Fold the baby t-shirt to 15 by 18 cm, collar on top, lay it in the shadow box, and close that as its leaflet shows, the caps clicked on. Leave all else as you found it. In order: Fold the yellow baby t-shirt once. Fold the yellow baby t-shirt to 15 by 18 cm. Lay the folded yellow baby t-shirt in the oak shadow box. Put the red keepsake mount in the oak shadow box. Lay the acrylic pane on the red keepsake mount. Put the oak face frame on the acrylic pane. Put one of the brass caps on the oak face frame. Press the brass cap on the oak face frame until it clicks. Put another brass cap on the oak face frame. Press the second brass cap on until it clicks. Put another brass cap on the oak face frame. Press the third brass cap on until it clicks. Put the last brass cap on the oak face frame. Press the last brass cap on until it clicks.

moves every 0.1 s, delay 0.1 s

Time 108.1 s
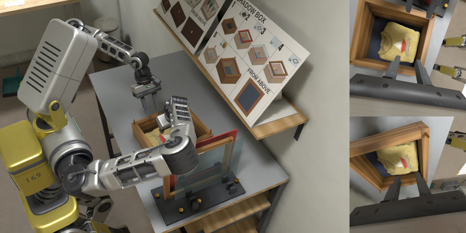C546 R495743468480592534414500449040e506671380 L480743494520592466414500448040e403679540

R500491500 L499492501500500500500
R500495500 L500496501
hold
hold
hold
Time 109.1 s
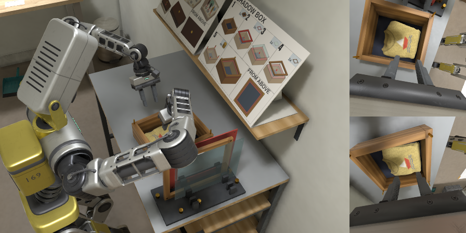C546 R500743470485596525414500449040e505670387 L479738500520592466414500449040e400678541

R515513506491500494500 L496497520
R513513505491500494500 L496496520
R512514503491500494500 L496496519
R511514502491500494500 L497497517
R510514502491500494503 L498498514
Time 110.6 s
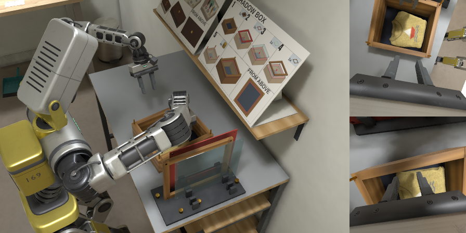C546 R513770471508599488414500448043e502684413 L477736514520592466414500449040e394680543

R501518499e501512504
R501518499
R501518499e502513502
R500517500e503516500
R500516500e502514501
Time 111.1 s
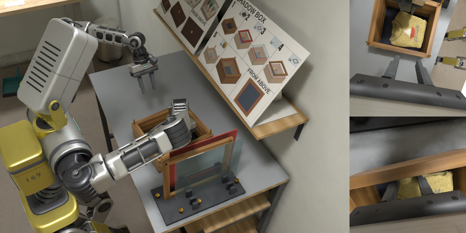C546 R513780471508599487414500448043e503692414 L477736514520592466414500449040e394681543

R500513500e501510500
R500509500500500500497
R500507500
hold
hold
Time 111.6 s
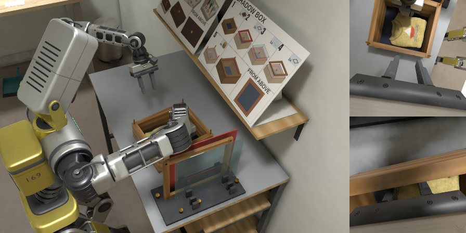C546 R513784471508599487414500448039e504695415 L476736514520592466414500449040e394680543

hold
hold
R500501500500500500503
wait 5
R499501501
R498501502
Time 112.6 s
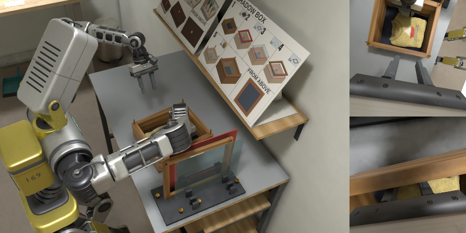C546 R513784471508599487414500448042e503695415 L476736514520592466414500449040e394681543

R497501504
R496501505
R496501506500500500497
R496501506
R496501506
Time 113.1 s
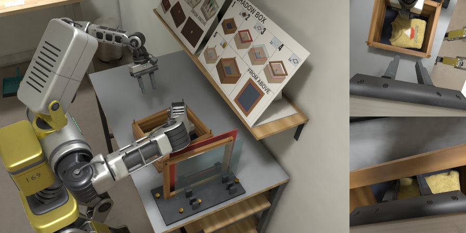C546 R511784474508599487414500449039e502696417 L477736514520592466414500449040e394680543

R496501506
R496501505
R496501505
R496501505500500500503
R497501505
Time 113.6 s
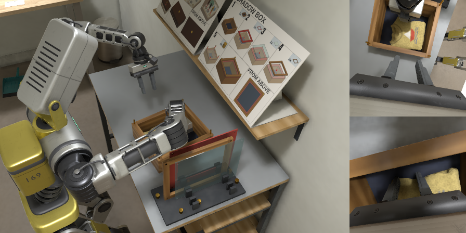C546 R510784477509599487414501449042e501697420 L477736514520592466414500449040e394680543

R498501503
R498501502
hold
hold
hold
R499501502
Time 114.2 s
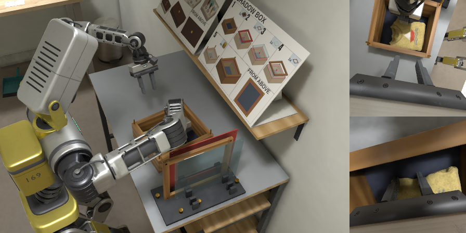C546 R509784478509599487414501449042e500697421 L477736514520592466414500449040e394680543

R498501504
R497501504
R497500503
R498497502
R500494500
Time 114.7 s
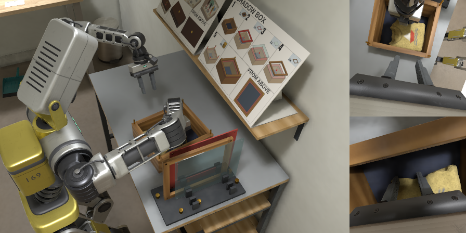C546 R508784479509599487414501449042e499697422 L477736514520592466414500449040e394681543

R502489497
R504485495500500500497
R504485494
R504486494
R503485494501500501500
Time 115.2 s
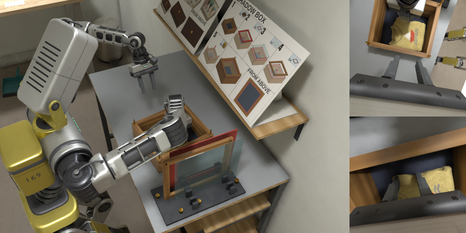C546 R510777477509599487414501448039e501692418 L477736514520592466414500449040e394680543

R502485494502500502500
R501485495502500502500
R500485496503500502500
R500484496503500502503
R500484496503500502500
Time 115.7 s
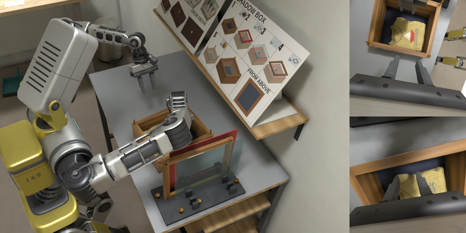C546 R510768474505600492414500448041e504687411 L477736514520592466414500449040e394681543

R500485496504500503500
R500485497504500503500
R500484497503500502500
R499484497503500502500
R498484497503500502500
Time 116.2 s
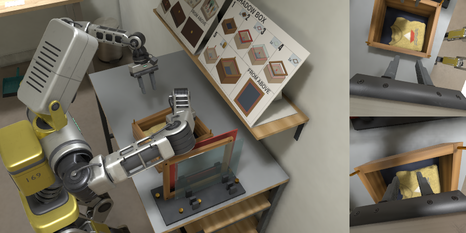C546 R510759472501600499414500448042e506682404 L477736514520592466414500449040e394681543

R499484497503500502500
R498484497503500502500e501491489
R498484497504500502500e500489489
R497486498503500502500e500492490
R498488499502500502500
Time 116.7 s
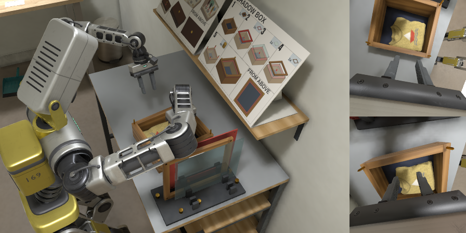C546 R509750471497600506414501448042e506678398 L476736514520592466414500449040e394680543

R498491499502500502500
R499494499
hold
hold
hold
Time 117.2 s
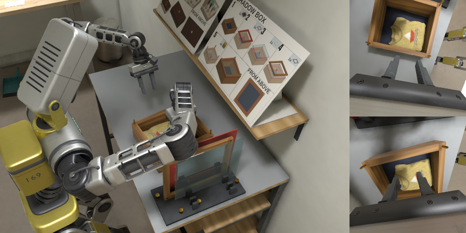C546 R508747470496600507414500448042e506677396 L477736514520592466414500449040e394680543

R499494500500500500497 L497500498
R498486499500500500495 L493500496500500500497
R497477498 L489500495
R497472498500500500497 L486500494e488497501
R497470498 L485500493
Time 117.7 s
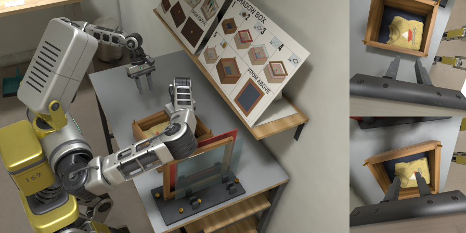C546 R507738470496600508414500448034e505673394 L472736512520592466414500449037e390680544

R496469498500500500497 L485500492
R497469498 L485500493
R497470498 L485500493500500500497
R497470498 L485500493
R496470498500500500495 L486500493
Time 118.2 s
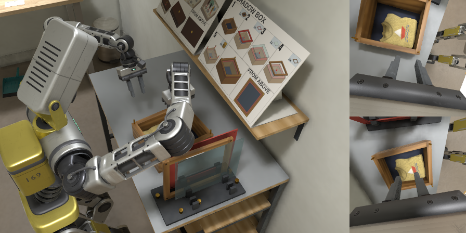C546 R505721469496600508414500448031e502667392 L464736508520592466414500448034e383681545

R497474498 L488500494
R497478499 L489500495
R498484499e494491500 L492500496
R499490499 L495500497
R500495499
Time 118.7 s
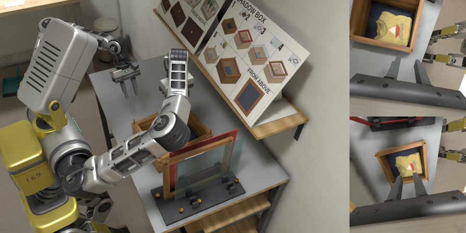C546 R504710468496600508414500448026e500662392 L458736506520592466414500448034e378681545

hold
L500500500
hold
B499500498
B492500490
B478501474
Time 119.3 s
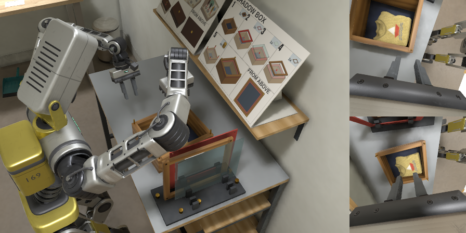C546 R504710466496600507414500449026e498662390 L459736504520592466414500450034e379681545

L499499498 B463501457
R498498497 B453502445
R499499498500501500500 B449503440
R500500500 L500500500 B451503442
R500500501500500500500 B459502450
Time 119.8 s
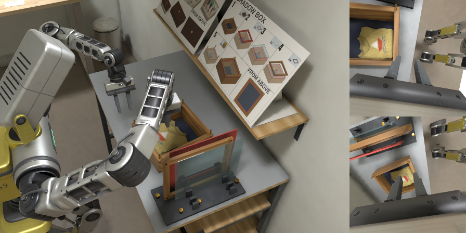C546 R488710433497600508405500468026e468662360 L452736479513592463405500468034e382681535

B471501464
B486500482
R501501503 L501501502
hold
hold
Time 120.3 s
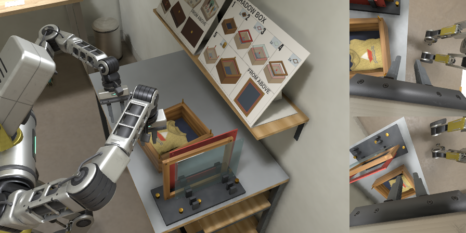C546 R482710423498600509403500475026e457662351 L449736471510592462403500474034e383681532

hold
hold
hold
hold
R499501501502499501500
R498504505505498502500
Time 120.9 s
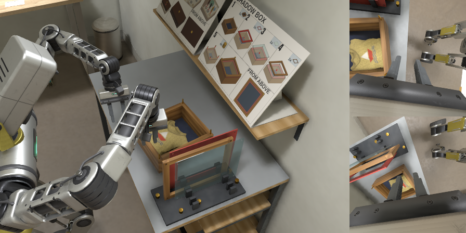C546 R482710423497599510403500474026e458662351 L449736471510592462403500474034e383681532

R496508509508498504500
R493510512512497506500
R491510515517496508500
R490509518521496509500
R490506520524497510500
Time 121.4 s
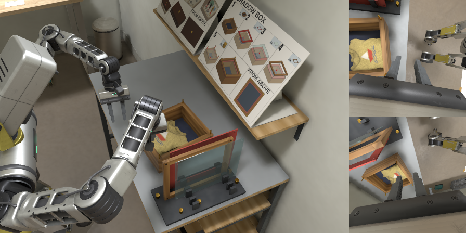C546 R478715430485592535405497468026e462671344 L449736471510592462403500474034e383681532

R491502519527498510500
R494496517530501510500
R498491513532505510500
R504486507533509509500
R511481500532513507500
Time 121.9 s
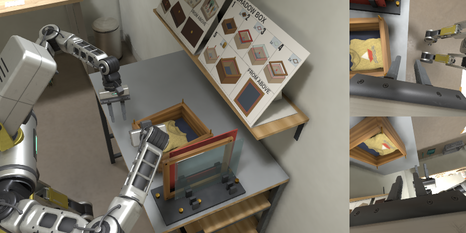C546 R476712439476554580404499472026e463691328 L449736471510592462403500474034e383681532

R519479492531517506500
R527480482529520505500
R533483472526524504500
R536487463522527503500
R536492456518529502500
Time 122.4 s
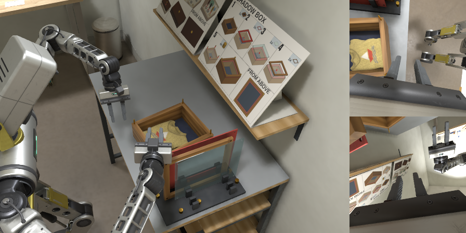C546 R491702426513505599401498513026e451708308 L449736471510592462403500474034e383682532

R535497450514530501500
R532502446509530501500
R527506444505530501500e468500475
R521508445502528501500
R516511448499526501500
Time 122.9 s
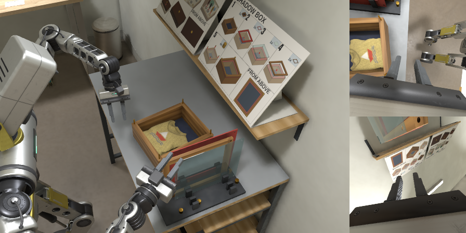C546 R507704396564492577423491563026e433710293 L449736471510592462403500474034e383681532

R511509452497524500500
R506509457496521501500
R503509463495518501500
R501508469495515501500
R499506476495511501500
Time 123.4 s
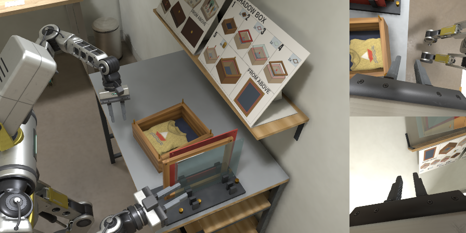C546 R509709373588498548452496588026e422704287 L449736471510592462403500474034e383681532

R499504483496508501500
R499503490498505500500
R500501496499502500500
R500500499
hold
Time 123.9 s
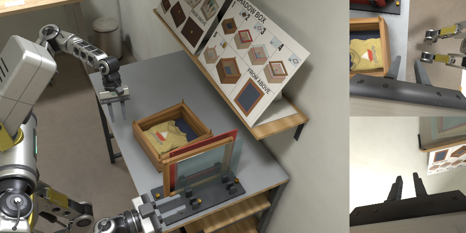C546 R509710368591500540460500591026e419702286 L449736471510592462403500474034e383681532

hold
hold
hold
R500500501
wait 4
L501500497499500499500
L504501494498501498500
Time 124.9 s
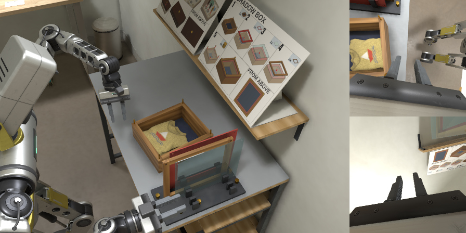C546 R509710368591500541459500591026e419702286 L449736471511592461403500474034e383681532

L506502490497502497500
L508502485495502496500
L510502481493502495500
L512502478492503493500e508502498
L513501475491503492500e509503498
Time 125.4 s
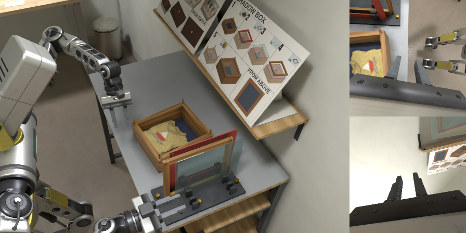C546 R509710368591500540460500591026e419702286 L454737462516586451403506478034e387683531

L514500471489503491500e510505498
L515499468488502490500e511507498
L516497466487502489500e512509498
L516495465485502488500e513510497
L516494464484500487500e513511497
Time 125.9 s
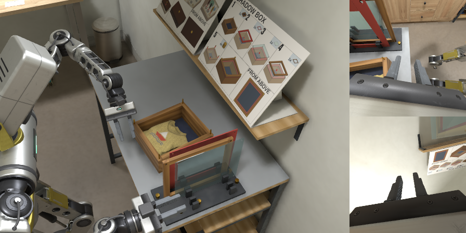C546 R509710368591500540460500591026e419702286 L462736444528567432404520480034e394687529

L516491464484499487500e515513496
L516488465483498487500e516515495
L516486468482496486500e514517496
L515485471482494486500e515518494
L515483475481493487500e514519492
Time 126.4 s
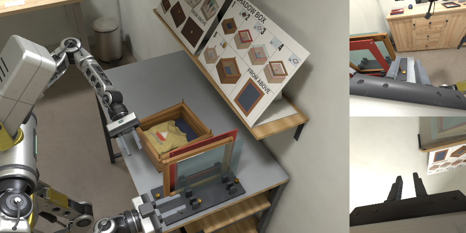C546 R509710368591500540460500591026e419702286 L471729425546533417413534465034e403695526

Re501501500 L514482479481491488500e515521492
L514482485482488488500e515521492
L514485492483485489500e512524492
L513484498483484490500
L511488503483483492500
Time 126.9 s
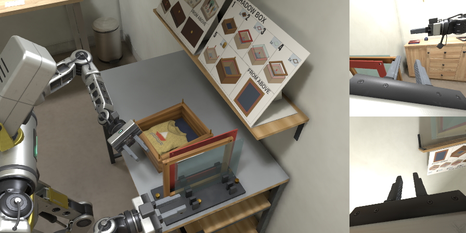C546 R509710368591500540460500591026e419702286 L478720418567493426432534435034e410707521

L510492508484481494500
L508496513486479496500
L506499518487478498500
L504503521488478499500
L501508523490478501500
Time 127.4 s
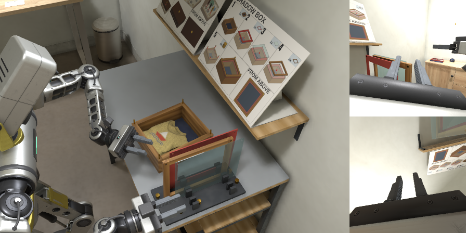C546 R509710368591500540460500591026e419702286 L482719425589473462465516408034e414721515

L498511524491478503500
L495514525492479504500
L493516524494480505500
L491518523495480506500
L489519522495481507500
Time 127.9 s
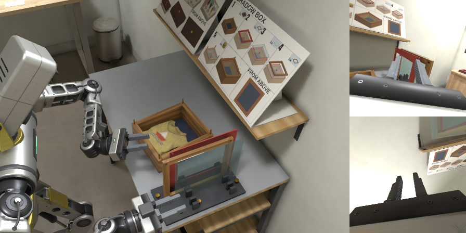C546 R509710368591500540460500591026e419702286 L479727439598479503504502400034e414733508

L487519520496483507500
L486518518497485507500
L486516515497487507500
L487514513498488507500
L488513510499490506500
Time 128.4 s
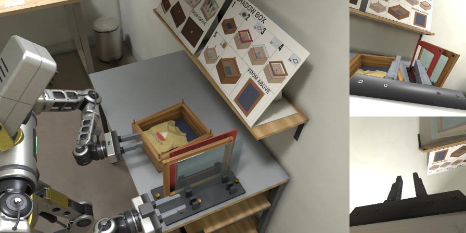C546 R509710368591500541459500591026e419702286 L472736448595494531531499405034e413742503

L490510508499492505500
L492507506499494503500
L495505504499496502500
L498503502
hold
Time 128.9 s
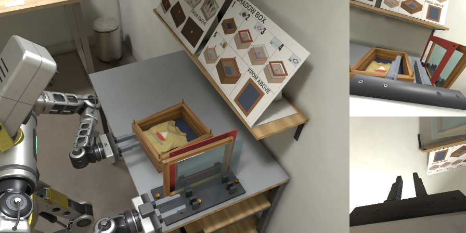C546 R509710368591500541459500591026e419702286 L468740451592500540540499408034e412745501

L500500500
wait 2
L501503494
L503505487e499512486
L506508481e494522478
L509510476e493525472
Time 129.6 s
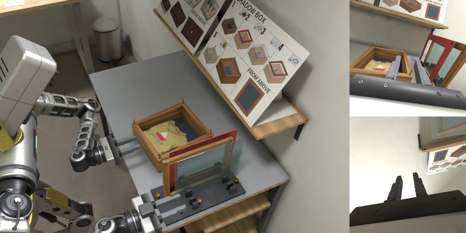C546 R509710368591500540460500591026e419702286 L469742446592500540540499408034e411750495

L510510474e493524469
L510510474e491522469
L511510475e490520469
L512509476e491517469
L513509476e498510472
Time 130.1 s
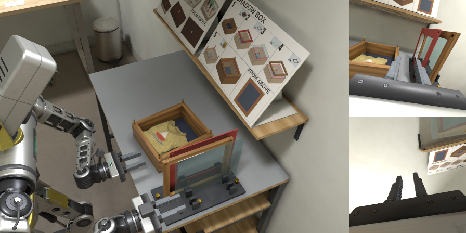C546 R509710368591500540460500591026e419702286 L475748432591500540540499409034e406762478

L513509476
L514508476
L514508476
L515508478
L516507479
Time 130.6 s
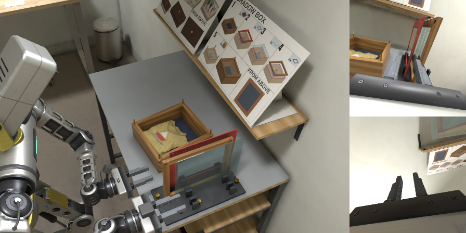C546 R509710368591500540460500591026e419702286 L483752419592499540540500408034e409762464

L516506481500500501500
L514505484
L510504489
L506502493
L503501497
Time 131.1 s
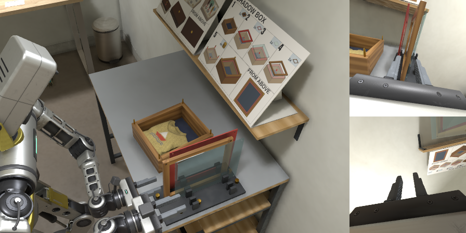C546 R509710368591500540460500591026e419702286 L489755411591500541541500409034e411759455

hold
hold
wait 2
L502500501
L504500502500500500497
L507500503
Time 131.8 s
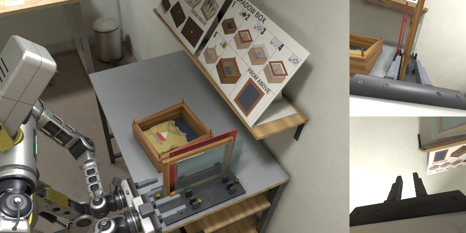C546 R509710368591500540460500591026e419702286 L491755411592500540540500408034e412759455

L508500504
L508499504
L508500504
L508500504
L508500504500500500494
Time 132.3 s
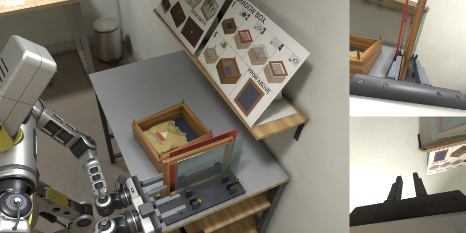C546 R509710368591500540460500591026e419702286 L495755413591500540540500409031e413758456

L507500504
L506500503
L505500502
L503500501
L501500501
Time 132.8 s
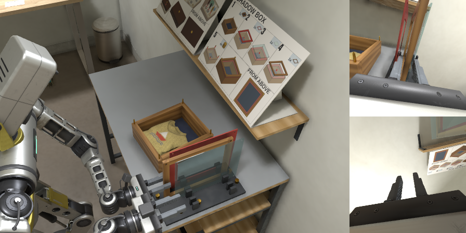C546 R509710368591500540460500591026e419702286 L498755415591500540540500409025e414757456

hold
L500500500500500500491
hold
hold
hold
L500500500500500500484
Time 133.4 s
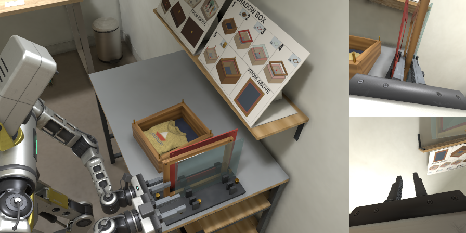C546 R509710368591500541459500591026e419702286 L498755415591500540540500409016e414757457

hold
hold
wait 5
L500498500
L500497500
L500494500
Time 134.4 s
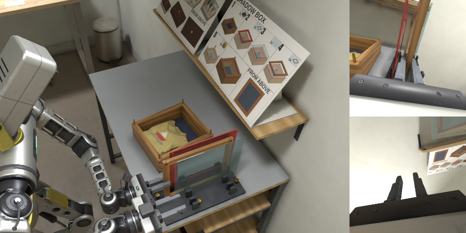C546 R509710368591500541459500591026e419702286 L498754415591501540540500409011e414757457

L499492500
L499492501
L500492501
L500493501501500499500
L500494501
